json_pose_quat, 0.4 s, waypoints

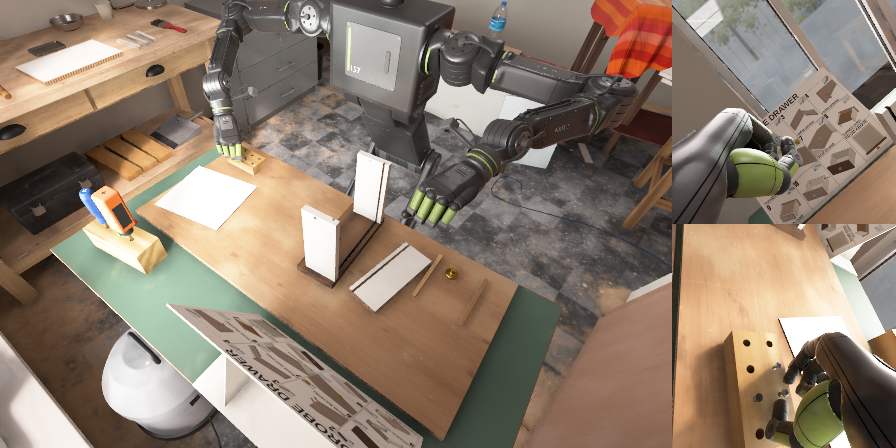R 367 -298 864, 1 -1 -100, 59 81 -1, 9, tips 18 30 107, 18 64 108, 6 43 75, -10 40 66, -22 39 59. L 502 362 1103, 48 -13 -87, -84 23 -50, 0, tips 35 -65 102, 21 -42 64, 6 -40 64, -10 -38 58, -22 -37 54. Base. Camera 940 504 1594, -54 -39 -74, -60 80 1
{"right": {"position": [0.367, -0.298, 0.864], "rotation": [0.006, 0.308, 0.951, -0.005], "gripper": 0.009, "thumb": [0.018, 0.030, 0.107], "index": [0.018, 0.064, 0.108], "middle": [0.006, 0.043, 0.075], "ring": [-0.010, 0.040, 0.066], "little": [-0.022, 0.039, 0.059]}, "left": {"position": [0.502, 0.362, 1.103], "rotation": [0.157, -0.587, 0.768, -0.205], "gripper": 0.000, "thumb": [0.035, -0.065, 0.102], "index": [0.021, -0.042, 0.064], "middle": [0.006, -0.040, 0.064], "ring": [-0.010, -0.038, 0.058], "little": [-0.022, -0.037, 0.054]}, "base": [0.000, 0.000, 0.000]}

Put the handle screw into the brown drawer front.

{"right": {"gripper": 0.000, "thumb": [0.018, 0.035, 0.107], "index": [0.019, 0.054, 0.108], "middle": [0.006, 0.044, 0.074], "ring": [-0.010, 0.040, 0.065], "little": [-0.021, 0.039, 0.059]}, "left": {"thumb": [0.035, -0.065, 0.103], "middle": [0.005, -0.040, 0.064], "little": [-0.022, -0.037, 0.055]}}
